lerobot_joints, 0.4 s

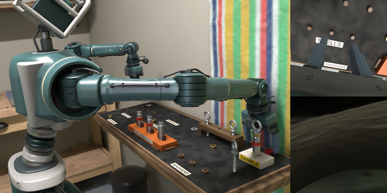R joints 89 42 -102 55 -86 69 -166, 620 -378 37, 17 0 -99, -1 -100 0, 106. L joints 103 55 -100 97 -83 90 -139, 478 287 144, 1 0 -100, -1 -100 0, 40. Torso joints 383. Base. Camera -151 -1025 484, 44 86 -25, 88 -48 -8
{"right_j1.pos": 88.5, "right_j2.pos": 42.1, "right_j3.pos": -102.0, "right_j4.pos": 55.3, "right_j5.pos": -85.9, "right_j6.pos": 69.3, "right_j7.pos": -166.2, "right_grip.pos": 96, "left_j1.pos": 103.1, "left_j2.pos": 55.0, "left_j3.pos": -99.8, "left_j4.pos": 97.4, "left_j5.pos": -82.8, "left_j6.pos": 89.7, "left_j7.pos": -138.6, "left_grip.pos": 36, "t1.pos": 383.5, "forward.pos": 0.0, "left.pos": 0.0, "turn_left.pos": 0.0}

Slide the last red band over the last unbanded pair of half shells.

{"right_j1.pos": 87.4, "right_j2.pos": 41.8, "right_j3.pos": -102.1, "right_j4.pos": 54.9, "right_j5.pos": -86.1, "right_j6.pos": 68.2, "right_j7.pos": -166.2, "right_grip.pos": 96, "left_j1.pos": 103.1, "left_j2.pos": 55.0, "left_j3.pos": -99.8, "left_j4.pos": 97.4, "left_j5.pos": -82.8, "left_j6.pos": 89.7, "left_j7.pos": -138.6, "left_grip.pos": 36, "t1.pos": 383.5, "forward.pos": -0.2, "left.pos": 0.2, "turn_left.pos": 0.0}
